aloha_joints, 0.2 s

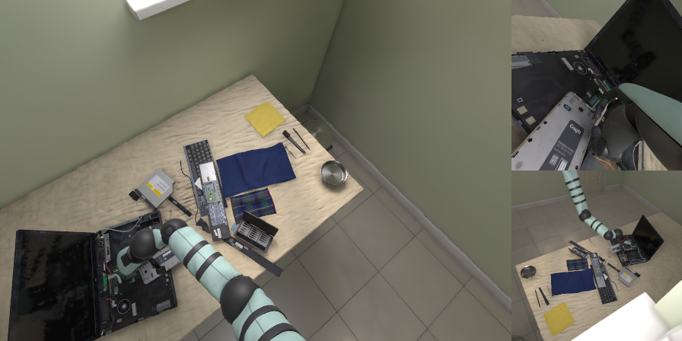R joints -15 25 66 -61 -53 -13, 462 301 791, 14 -1 -99, 6 100 0, 4, tips 16 33 109, 22 60 110, 5 43 74, -11 40 66, -27 38 60. Torso joints 395. Base. Camera 246 -34 1576, 30 -22 -93, -59 -81 0
[-0.262, 0.429, 1.147, -1.065, -0.918, -0.231, 0.04, 0.016, 0.033, 0.109, 0.022, 0.060, 0.110, 0.005, 0.043, 0.074, -0.011, 0.040, 0.066, -0.027, 0.038, 0.060, 0.395, 0.000, 0.000, 0.000]

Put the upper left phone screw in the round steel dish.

[-0.271, 0.400, 1.185, -1.013, -0.916, -0.263, 0.04, 0.016, 0.033, 0.109, 0.022, 0.060, 0.110, 0.005, 0.043, 0.074, -0.011, 0.040, 0.066, -0.027, 0.037, 0.060, 0.395, 0.000, 0.000, 0.000]
